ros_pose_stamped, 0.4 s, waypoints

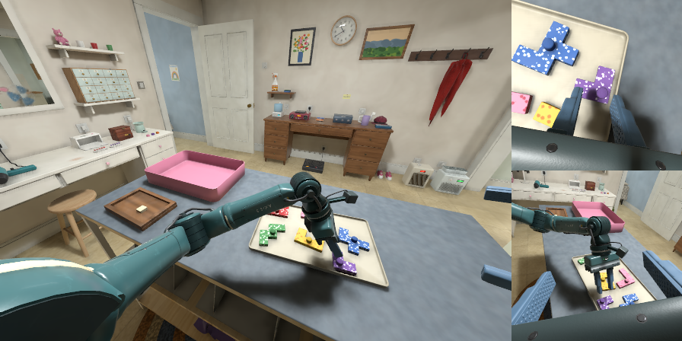R 363 -176 324, 39 88 -28, 88 -28 38, 110. L 491 -44 75, 8 -52 -85, -99 -14 -1, 35. Base. Camera 113 36 487, 80 35 -48, 40 -92 0
right_pose: {position: {x: 0.3628, y: -0.1762, z: 0.3238}, orientation: {x: -0.569, y: -0.560, z: -0.560, w: 0.220}}
right_gripper: {position: 0.1100}
left_pose: {position: {x: 0.4908, y: -0.0441, z: 0.0753}, orientation: {x: 0.724, y: -0.633, z: 0.207, w: 0.177}}
left_gripper: {position: 0.0354}
base: {forward: 0.0000, left: 0.0000, turn_left: 0.000}

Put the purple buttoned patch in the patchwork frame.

left_pose: {position: {x: 0.4805, y: -0.0583, z: 0.0413}, orientation: {x: 0.725, y: -0.633, z: 0.206, w: 0.178}}
base: {forward: -0.0001, left: 0.0002, turn_left: 0.000}
